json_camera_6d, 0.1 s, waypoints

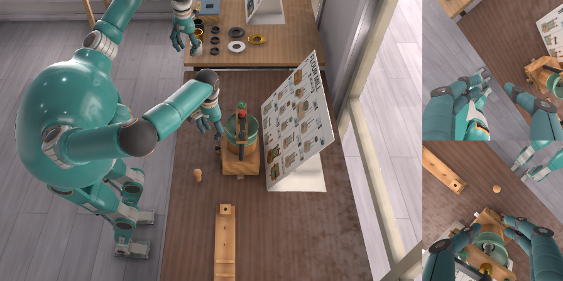R -1 -28 1259, 5 62 78, -68 -55 49, 39, tips 0 -28 145, 12 28 147, -12 28 146. L -94 -342 1381, 3 62 78, 78 48 -41, 39, tips 0 29 145, 12 -28 146, -12 -28 146. Base. Camera 1221, -3 -62 -79
{"right": {"position": [-0.001, -0.028, 1.259], "rotation": [-0.735, 0.552, -0.394, -0.676, -0.553, 0.487], "gripper": 0.039, "thumb": [0.000, -0.028, 0.145], "index": [0.012, 0.028, 0.147], "middle": [-0.012, 0.028, 0.146]}, "left": {"position": [-0.094, -0.342, 1.381], "rotation": [0.628, -0.619, 0.472, 0.778, 0.479, -0.407], "gripper": 0.039, "thumb": [0.000, 0.029, 0.145], "index": [0.012, -0.028, 0.146], "middle": [-0.012, -0.028, 0.146]}, "base": [0.000, 0.000, 0.000]}

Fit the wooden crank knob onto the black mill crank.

{"right": {"position": [-0.039, 0.032, 1.296], "rotation": [-0.615, 0.629, -0.476, -0.788, -0.464, 0.405], "gripper": 0.039, "thumb": [0.000, -0.029, 0.145], "index": [0.012, 0.028, 0.147], "middle": [-0.012, 0.028, 0.146]}, "left": {"position": [-0.094, -0.342, 1.381], "rotation": [0.628, -0.620, 0.471, 0.778, 0.479, -0.406], "gripper": 0.039, "thumb": [0.000, 0.029, 0.145], "index": [0.012, -0.028, 0.146], "middle": [-0.012, -0.028, 0.146]}, "base": [0.000, 0.000, 0.000]}
